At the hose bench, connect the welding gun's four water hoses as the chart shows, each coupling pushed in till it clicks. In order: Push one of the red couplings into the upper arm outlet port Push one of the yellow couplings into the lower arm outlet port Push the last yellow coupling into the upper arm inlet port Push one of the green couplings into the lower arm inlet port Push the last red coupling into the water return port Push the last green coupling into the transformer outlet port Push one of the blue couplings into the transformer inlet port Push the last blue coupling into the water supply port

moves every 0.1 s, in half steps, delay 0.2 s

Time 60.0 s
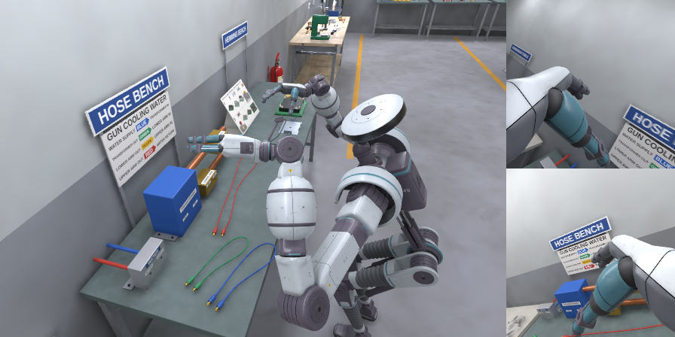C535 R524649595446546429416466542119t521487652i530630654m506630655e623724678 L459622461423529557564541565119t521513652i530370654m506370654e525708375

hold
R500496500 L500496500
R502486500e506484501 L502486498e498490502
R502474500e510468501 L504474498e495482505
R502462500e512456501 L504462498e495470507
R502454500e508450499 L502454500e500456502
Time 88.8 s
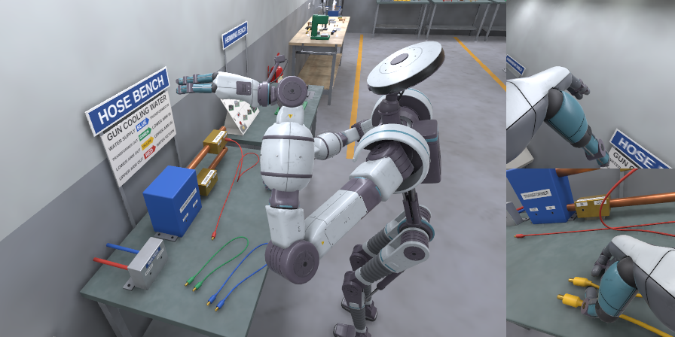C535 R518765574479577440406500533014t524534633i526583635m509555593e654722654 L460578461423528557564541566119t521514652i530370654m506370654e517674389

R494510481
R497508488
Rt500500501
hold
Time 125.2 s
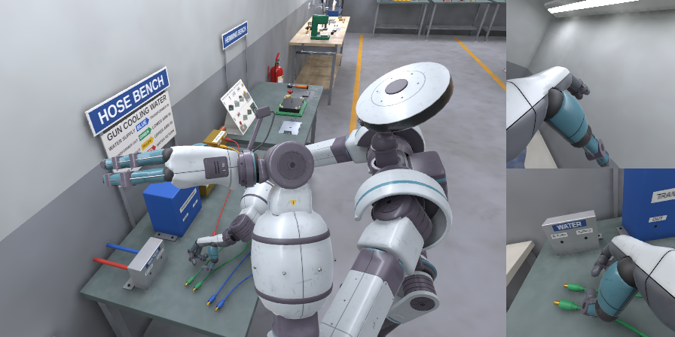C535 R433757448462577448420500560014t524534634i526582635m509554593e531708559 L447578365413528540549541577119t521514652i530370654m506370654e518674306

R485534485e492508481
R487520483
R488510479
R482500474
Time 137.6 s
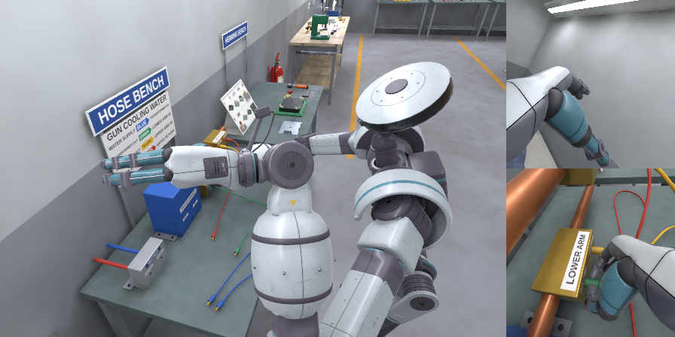C535 R435755573443582498537528589002t523541633i527571636m509556579e560704591 L446578365413528540549541577119t521514652i530370654m506370654e518674306

Rt501506498i501494497
R498498500t499500500i499500500
R496498502t499499500i497501500
R498498500t500498500
R506488497i500501500
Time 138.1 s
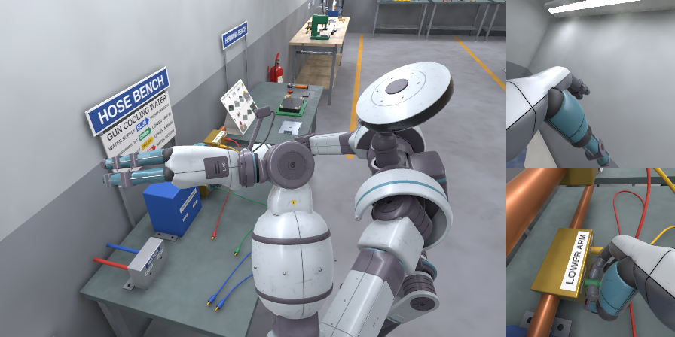C535 R435755573443582498537528589004t522540633i528573637m509556579e560704591 L447578365413528540549541577119t521514652i530370654m506370654e518674306

R516474495t501497499i500503499e507488513
R531458491t501494500i499508499m500499504e514482521
R545448486t501493501i499510498m500500507e522482524
R554444483t501496500i499506499m500500507e526484524
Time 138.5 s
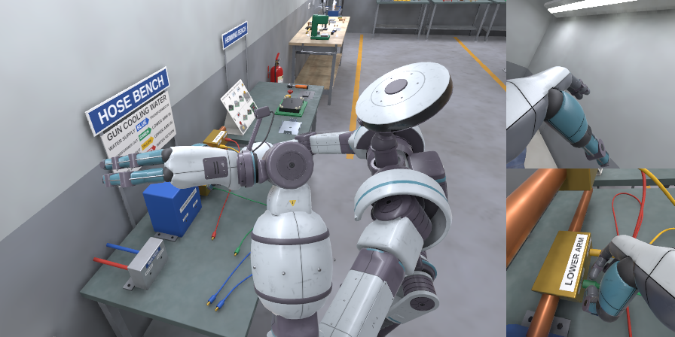C535 R438750572443582498537528589009t523537633i527577636m509555579e562702593 L446578365413528540549541577119t521514652i530370654m506370654e518674306

R556448485t501500500m500500508e528484524
R550458484m500500507e524486520
R541464487t500501500m500499505
R525478494m500500503
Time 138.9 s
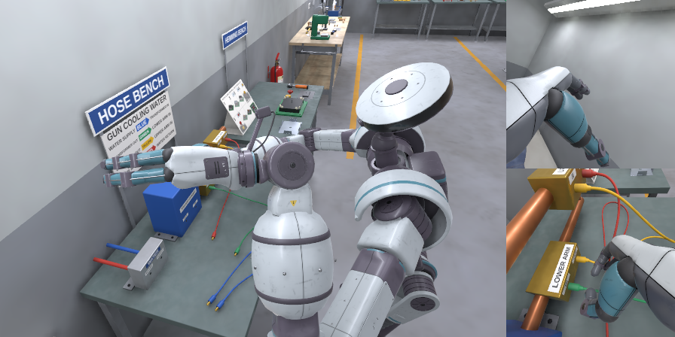C535 R450739568443582498537528589015t524534633i526583635m509555590e568699598 L447578365413528540549541577119t521514652i530370654m506370654e518674306

R508494497
hold
R498500500
hold
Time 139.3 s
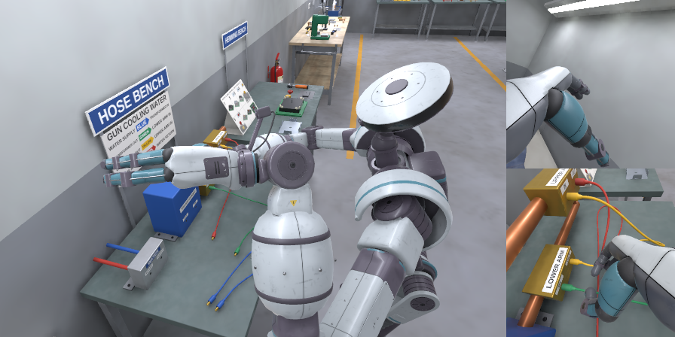C535 R453736567443582498537528589014t524534633i526583635m509555593e569698599 L447578365413528540549541577119t521514652i530370654m506370654e518674306

R499498492502492500500
R497498484502482500500
R498498476504474500500
R497498470506468501500
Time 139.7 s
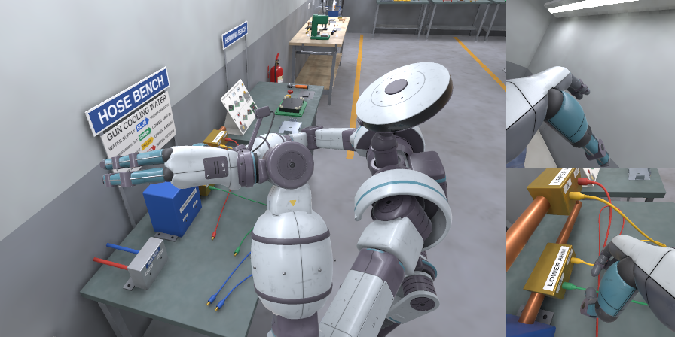C535 R452736565443582495531527591014t524534633i526583635m509555593e570698600 L447578365413528540549541577119t521514652i530370654m506370654e518674306

R497498468506464503500e515486513
R495498467506464503500e519484516
R495498467504464504500e519488514
R495498467504462504500
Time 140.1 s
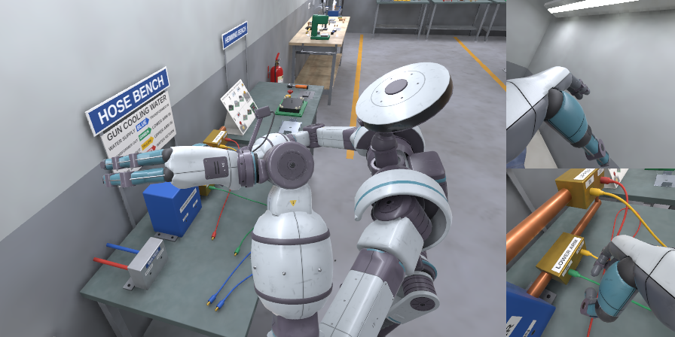C535 R451735558445582485508523597014t524534633i526583635m509555593e572696602 L446578365413528540549541577119t521514652i530370654m506370654e518674306

R497500468504462504500
R495496467504462504500
R495498467504464504500
R495498467504464504500
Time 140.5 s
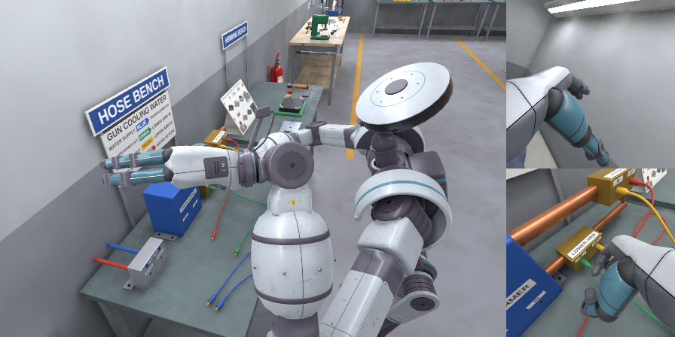C535 R450735550450582472477519595014t524534633i526583635m509555593e576694604 L447578365413528540549541577119t521514652i530370654m506370654e518674306

R495498465503462506500e517486512
R495498467503462506500e517484514
R495498467501462506500e515488511
R495500467501464506500e515492509
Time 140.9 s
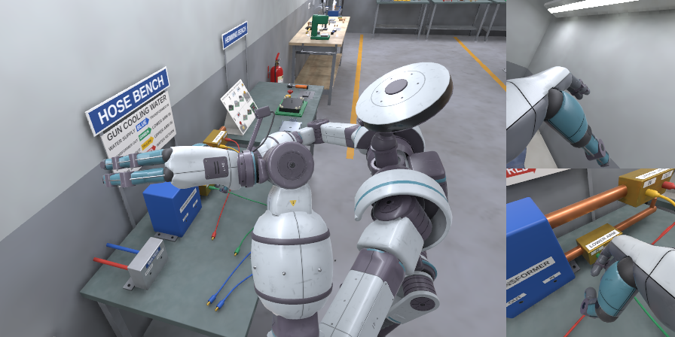C535 R449734543455581463455515588014t524534633i526583635m509555593e579692606 L447578365413528540549541577119t521514652i530370654m506370654e518674306

R495498467501464506500
R493496467499462506500
R493498467499462508500
R493498467499464508500
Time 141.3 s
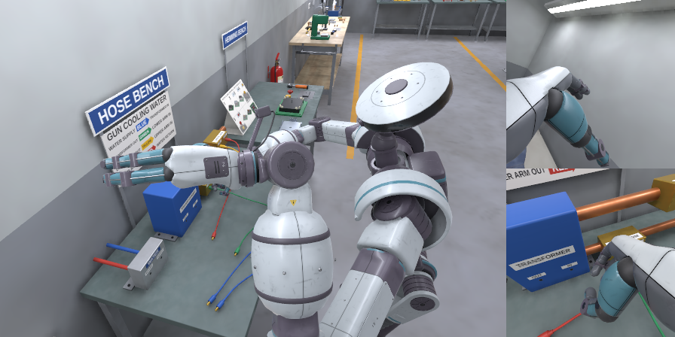C535 R448734535463580453432511573014t524534633i526583635m509555593e581690608 L447578365413528540549541577119t521514652i530370654m506370654e518674306

R493500467499464506500
R493502467499462506500
R493512463497462506500e490488501
R491524461497464508500e484494497
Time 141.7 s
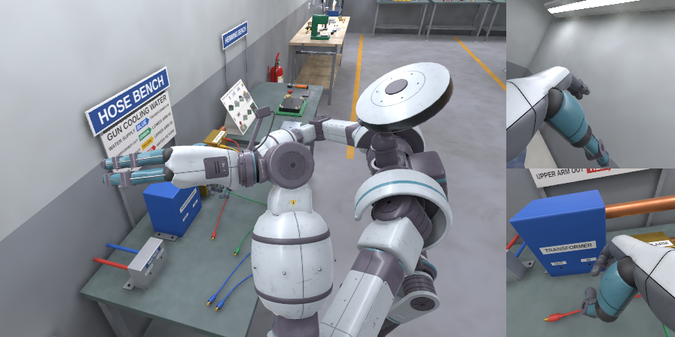C535 R447734528473579445415507551014t524534633i526583635m509555593e580689608 L447578365413528540549541577119t521514652i530370654m506370654e518674306

R490544455497464508500
R492564451497466506500
R492574453498472504500
R493572461498478504500
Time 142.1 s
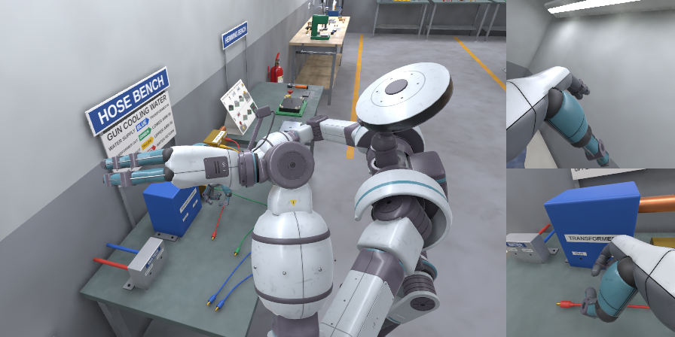C535 R446742518485578439404503527014t524534633i526583635m509555593e576689606 L447578365413528540549541577119t521514652i530370654m506370654e518674306

R495562469498484504500
R496548478498490502500e483512486
R499526486
R500508496
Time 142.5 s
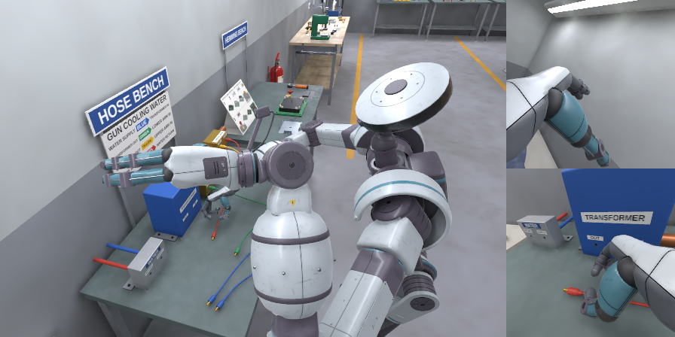C535 R445756511492577436401501515014t524534633i526583635m509555593e571694602 L446578365413529540549541577119t521514652i530370654m506370654e518674306

R502502500500500500500
hold
hold
R496510480
R493520459500502502500
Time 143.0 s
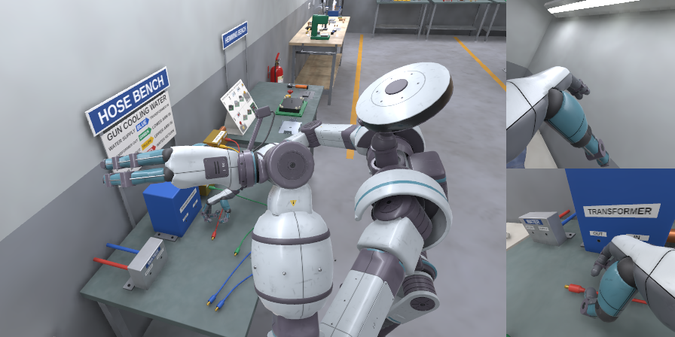C535 R445757510492576436401501514014t524534633i526583635m509555593e570694602 L447578365413528540549541577119t521514652i530370654m506370654e518674306

R494530449
R496534453502502502500
R495534467
R497532484500502500500
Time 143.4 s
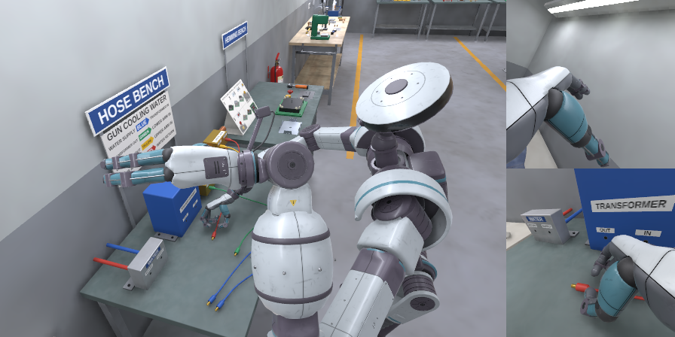C535 R444762501491577436401500515014t524534633i526583635m509555593e567701597 L446578365413528540549541577119t521514652i530370654m506370654e518674306

R499518494
hold
hold
Rm499500501
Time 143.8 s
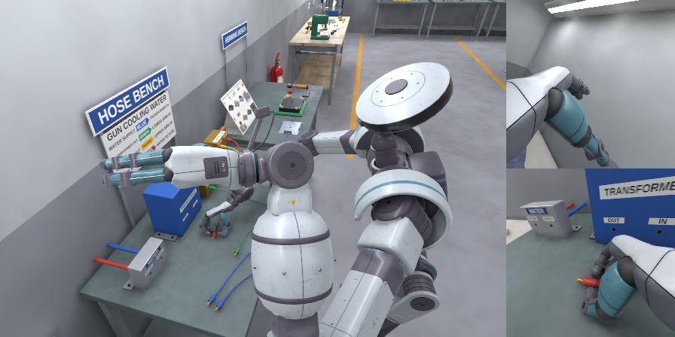C535 R443766499490577436401500516014t524534633i526583635m509555593e567705594 L447578365413528540549541577119t521514652i530370654m506370654e518674306

hold
Rt500502500i500497500
R500502498t500504500i500495500
Rt500504500
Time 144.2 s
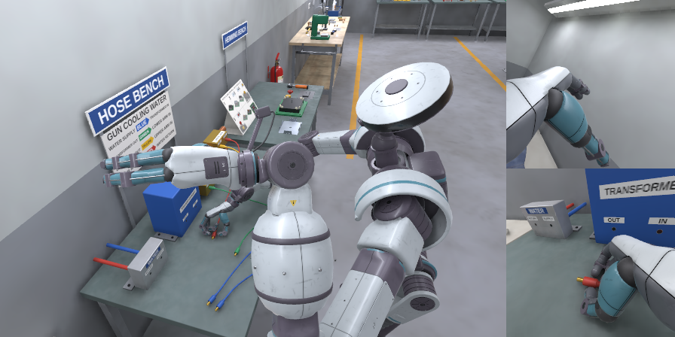C535 R443766499490577437401500516014t524534633i526583635m508555593e567705594 L447578365413528540549541577119t521514652i530370654m506370654e518674306

Rt500503500i501495500
Ri501495500
Rt499502500i500495500
Ri500495500
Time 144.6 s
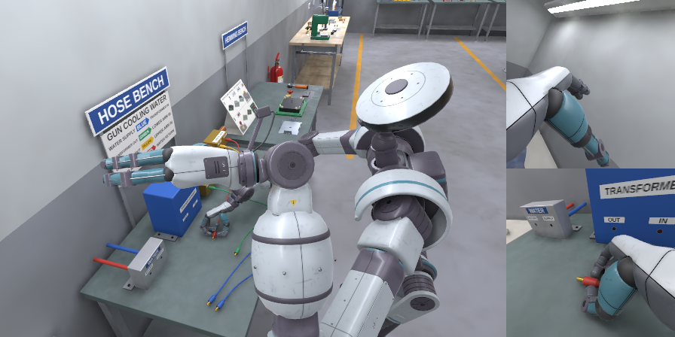C535 R443766499490577437401500516007t525538633i527576635m508555593e567705594 L447578365413528540549541577119t521514652i530370654m506370654e518674306

Rt500500499i500499499
Rt500504498i501495498m501500498
Rt501508497i502492496m501500496
Rt500506498i501494498
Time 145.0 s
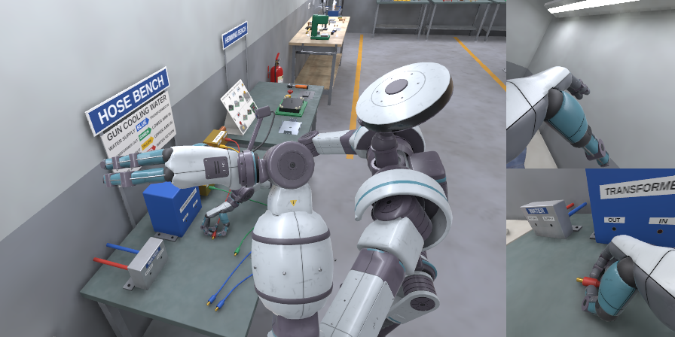C535 R443766499490577437401500516006t524538633i527574635m508555593e567705594 L447578365413528540549541577119t521514652i530370654m506370654e518674306

Rt500504499i500497499m500500496
Rm500500496
R500492500m500500496e498492504
R500474500m500500496e497484508
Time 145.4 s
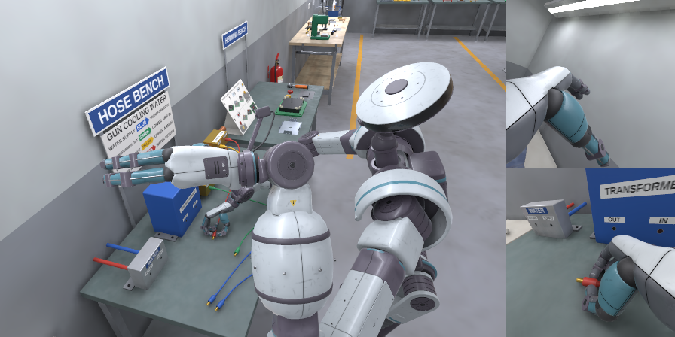C535 R443766499490577436401500516004t524539633i527572635m509555587e567705594 L447578365413528540549541577119t521514652i530370654m506370654e518674306

R498456500e497478510
R500446500t501504499m500500496e499476512
R500452500e499480510
R500472498e497488506
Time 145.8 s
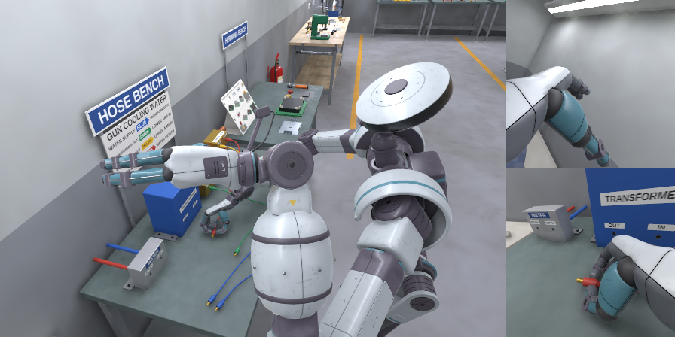C535 R443759499490577436401500516004t524539633i527573635m509555583e566701596 L447578365413528540549541577119t521514652i530370654m506370654e518674306

R500494500
hold
hold
hold
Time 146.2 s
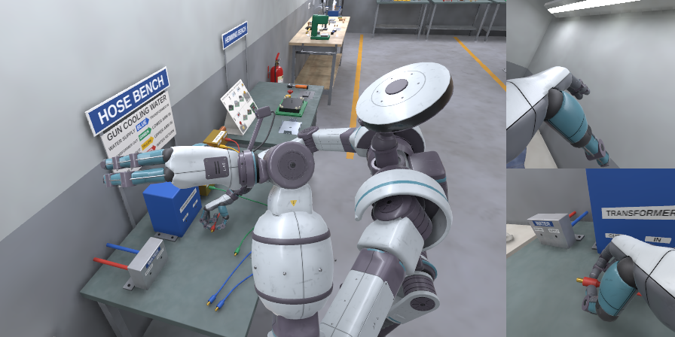C535 R443755499490577436401500516004t524539633i527572635m509555581e566700597 L446578365413528540549541577119t521514652i530370654m506370654e518674306

R500498496500502500500
R500484482500510496500t501507497i501494497
R497468466501522492500t501510496i502491496m500501499
R494456451501532490500t501511495i502490495
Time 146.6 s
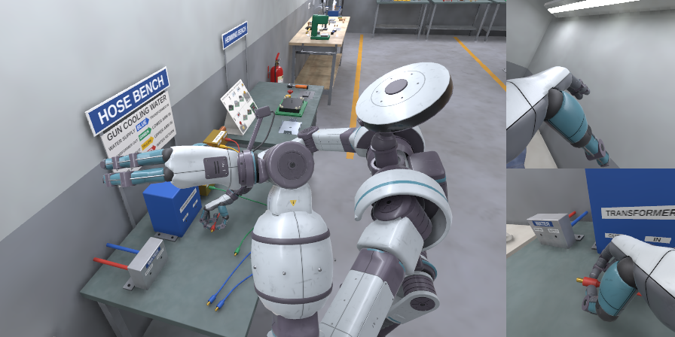C535 R443754497489577437402501519004t524539633i527572635m509555581e566701596 L447578365413528540549541577119t521514652i530370654m506370654e518674306

R493450445501536488500t501513495i502488494m500501499
R493452443501538488500t502515494i502486493m500500499e452524454
R491456445499538488500t503517493i503485492e442518449
R489464445499538488500t504519491i504483490m500500499e439520441
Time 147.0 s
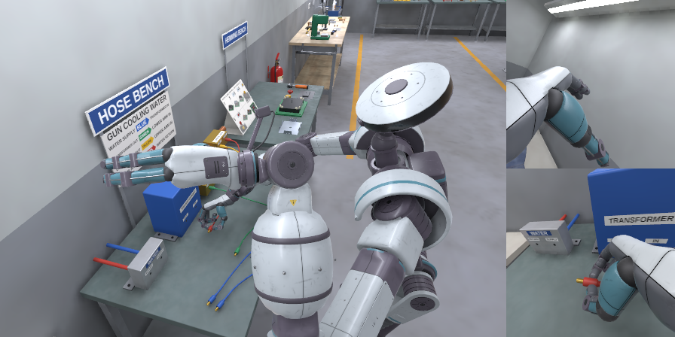C535 R442746488482578440408509539003t523540633i527572635m509556580e559707588 L447578365413528540549541577119t521514652i530370654m506370654e518674306

R487472445497538488500t504520490i504481489e436520432
R483482446497540488500t504520490e436520428
R480490448497540488500e438520422
R480496448497538488500e441520419
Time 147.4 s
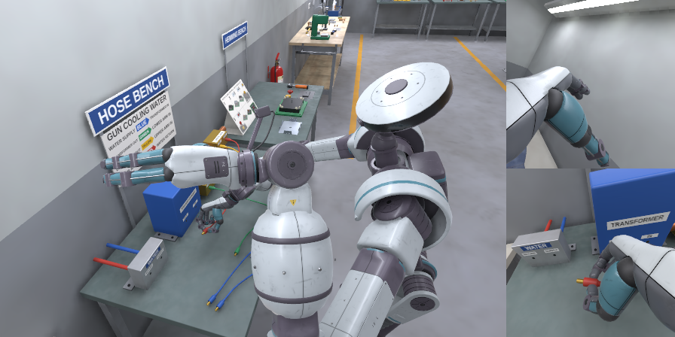C535 R439739478472578444423517562003t523541633i527571635m509556579e547711575 L447578365413528540549541577119t521514652i530370654m506370654e518673306

R478500448495538490500e445518417
R478504450493538489500e449518415
R476502450493538489500e451516411
R478502450493538491500e456514410
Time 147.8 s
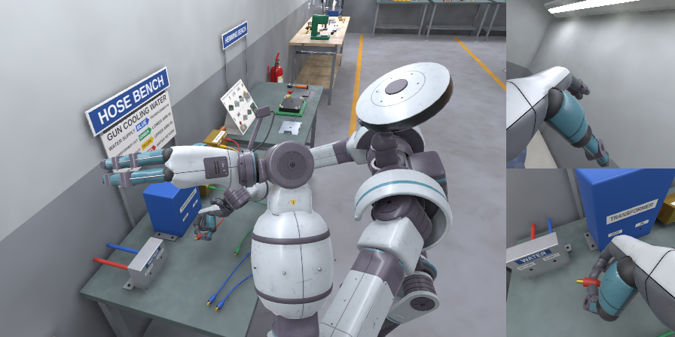C535 R434739467464578449445527579003t523541633i527571635m509556579e536715559 L446578365413529540549541577119t521514652i530370654m506370654e518673306

R478504448493538491500e460514408
R478502448491540493500e464510407
R478502448491540493500e468508407
R478502450489538493500e472506407
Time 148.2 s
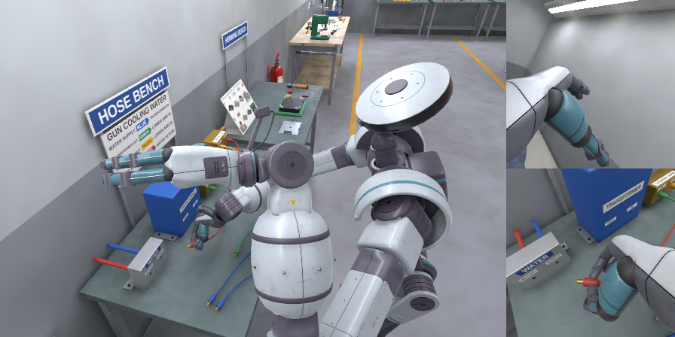C535 R429739457457578455470535589003t522541633i527571635m509556579e528718540 L447578365413529540549541577119t521514652i530370654m506370654e518673306

R476504450488538495500e474506407
R472508449488538497500e478502408
R468516449488538497500e473486419
R452528452488536497500e459458436
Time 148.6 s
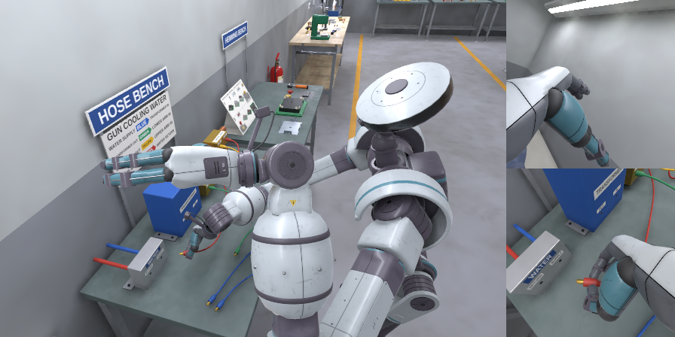C535 R424740447448576461497544590003t522541633i527571635m509556579e523720521 L447578365413529540549541577119t521514652i530370654m506370654e518674306

R441542457490534499500e452440446
R438548469492528499500e458440454
R442544479492520499500e472456453
R453538488494514499500t506520490
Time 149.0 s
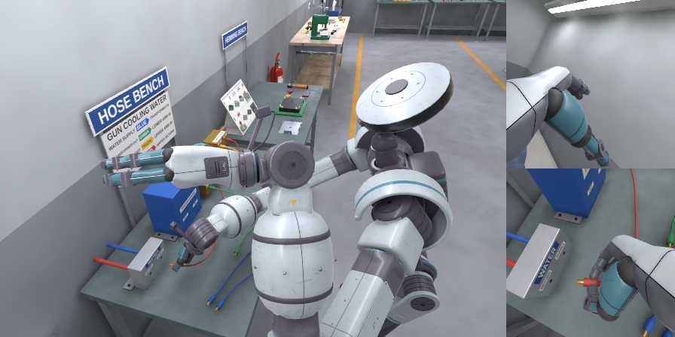C535 R411748437440574470523551583003t522541633i527571635m509556579e514709508 L446578365413529540549541577119t521514652i530370654m506370654e518673306

R465530491496508502500
R480518494498504502500
hold
Rt505519491i503483491
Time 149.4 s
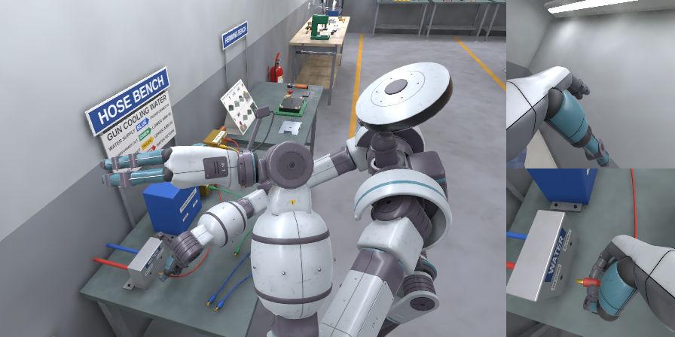C535 R404755435438574473529554579003t523541633i527571635m509556579e512706500 L446578365413529540549541577119t521514652i530370654m506370654e518674306

Rt505515493i503487493m500500499
Rt504511495i500490495m500501498
Rt504509496i498492496
R492502503500504500500m499500500
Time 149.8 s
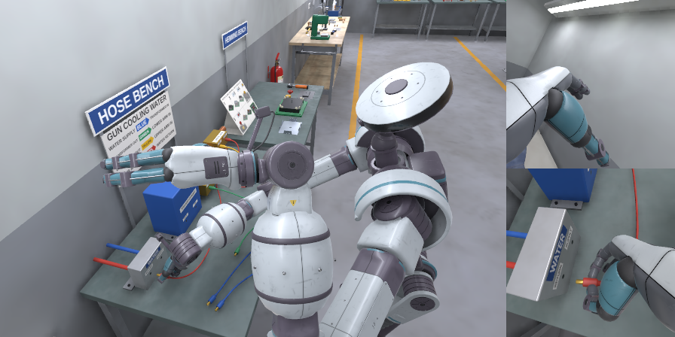C535 R403755435438573473529554579003t523541633i530571635m509556578e512706500 L447578365413528540549541577119t521514652i530370654m506370654e518674306

R479504506500508500500m500499501e500498472
R473506508500512500500e499498460
R475508506500512500500t503511495i502491495e498498458
R482506504502510500500t503513494i502489494
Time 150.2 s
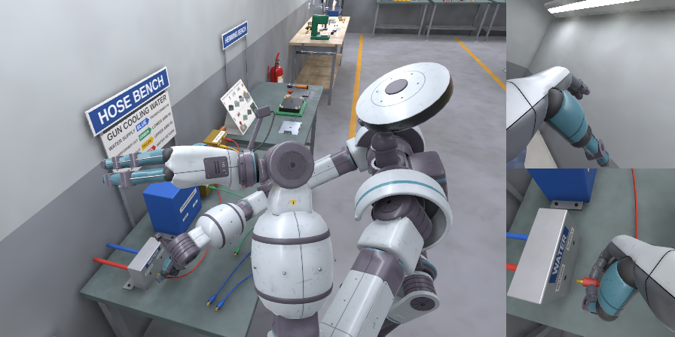C535 R400756436437573475532554578004t524540633i527572635m509556578e512706496 L447578365413528540549541577119t521514652i530370654m506370654e518674306

R492502501t504515493i503487493
Rt503514494i502488494
R502500502500500500500t503510496i501492496
hold
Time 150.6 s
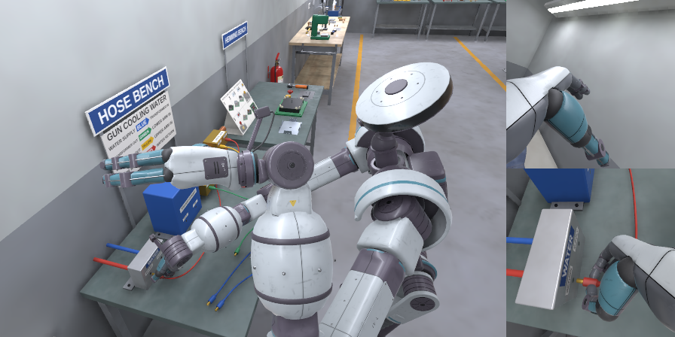C535 R397757437436574479536553577003t524540633i528572635m509556578e512705492 L446578365413528540549541577119t521514652i530370654m506370654e518674306

hold
R496502500500498500500
R492502501500496502500e495492510
R492500503500496502500e493488513
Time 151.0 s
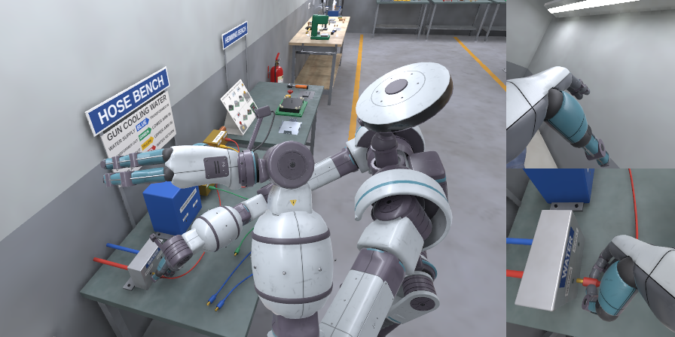C535 R397757437436574479536553577003t524540633i527572635m509556578e512705492 L447578365413528540549541577119t521514652i530370654m506370654e518674306

R492498505i502490495e493486509
R492500505i502491495e494486503
R492500503i502491496e494486501
R494500501i502490495
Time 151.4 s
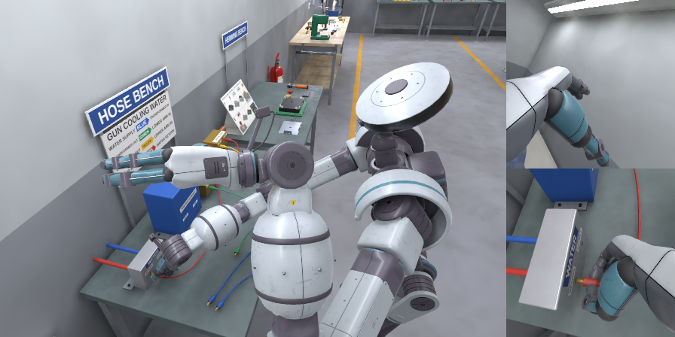C535 R396757438436573477534554577003t524540633i527572635m509556578e511702494 L447578365413528540549541577119t521514652i530370654m506370654e518674306

Rt503513495i502488494
Rt503515494i502486493
Rt504517492i503485491
Rt504519490i503482489
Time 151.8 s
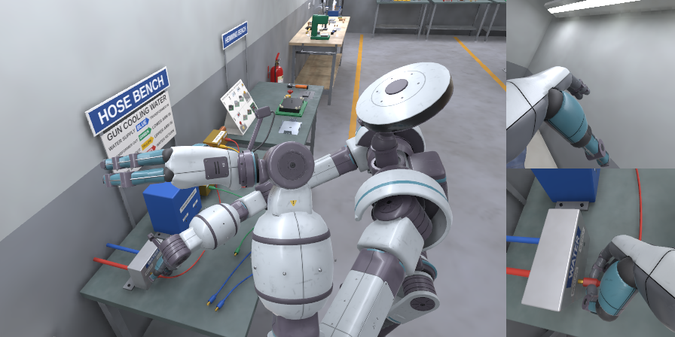C535 R395757438436573477533554577003t524540633i528572635m509556578e510701494 L447578365413528540549541577119t521514652i530370654m506370654e518674306

R498498500t504520490i502481488
R496494500500498500500i500481488
R498494500
R498494500
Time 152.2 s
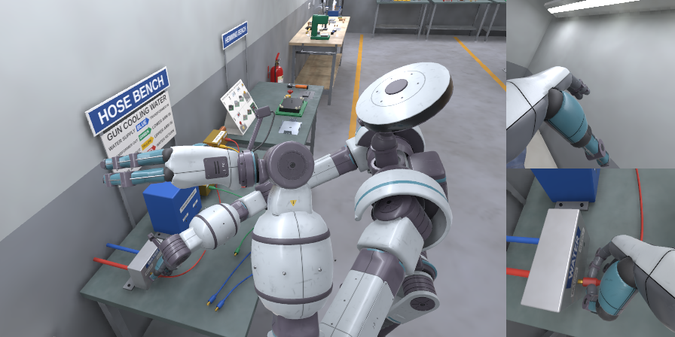C535 R395757438436573477533554578002t524541633i529572635m509556578e510701494 L447578365413528540549541577119t521514652i530370654m506370654e518674306

Rt505519491i503483491
Rt505515493i503486493
Rt504517492i502484491
Rt504519490i500481488
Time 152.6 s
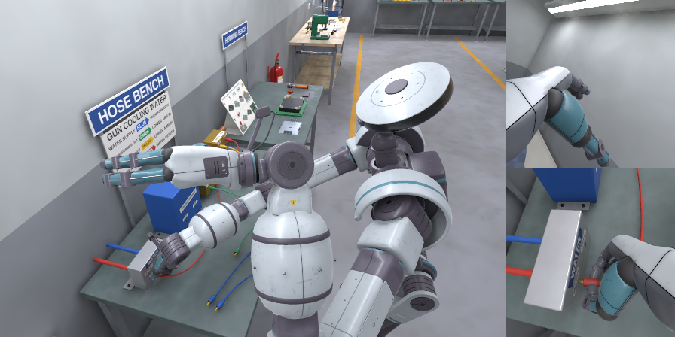C535 R395756438436573477533554578002t524541633i531572636m509556578e510701494 L447578365413528540549541577119t521514652i530370654m506370654e518674306

R498498498
Rt505520489i504481489
hold
R498500498
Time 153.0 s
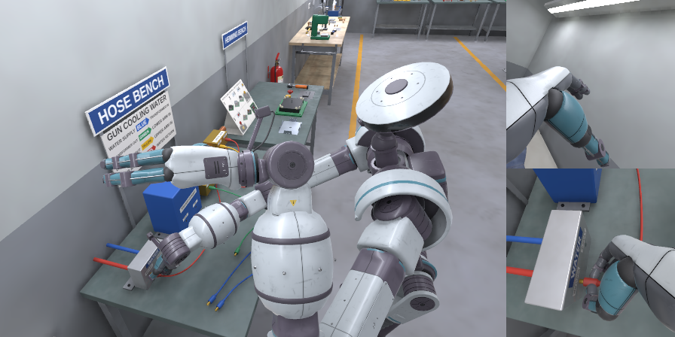C535 R394756438436573477533554578002t524541633i527572635m509556578e510701494 L447578365413528540549541577119t521514652i530370654m506370654e518674306

R496500498
R494500499
R490500501e494486497
R488502503e492482497
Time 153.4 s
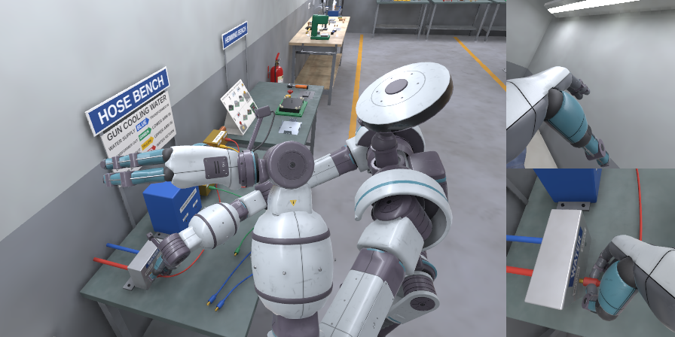C535 R394756437436573477533554578002t525542633i527572635m509556578e510701493 L447578365413528540549541577119t521514652i530370654m506370654e518674306

R490502503e492484497
R488500503e494488495
R486500505e495486494
R484502505e493486493
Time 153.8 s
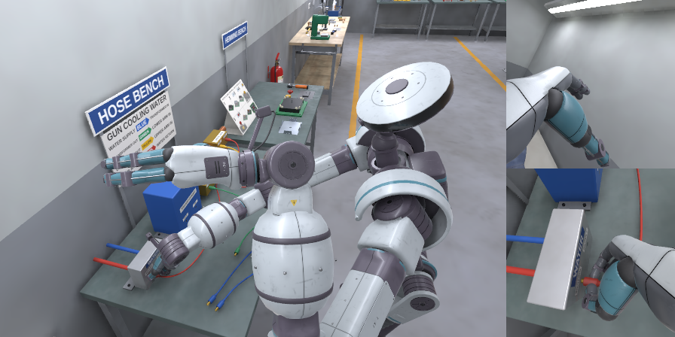C535 R393756438436573477533554578002t525542632i527572635m509556578e509698493 L447578365413528540549541577119t521514652i530370654m506370654e518674306

R482502504e493484493
R481502506t502519491e493484491
Re495486492
hold
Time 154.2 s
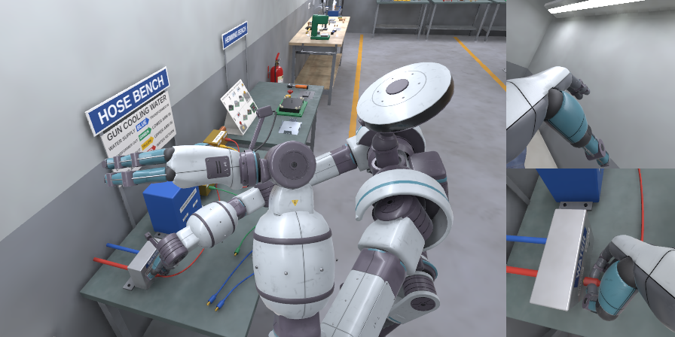C535 R392756438436573477533554577002t524542632i527572635m509556578e508696493 L447578365413528540549541577119t521514652i530370654m506370654e518674306

hold
hold
R490500503
R492500503
R496500502
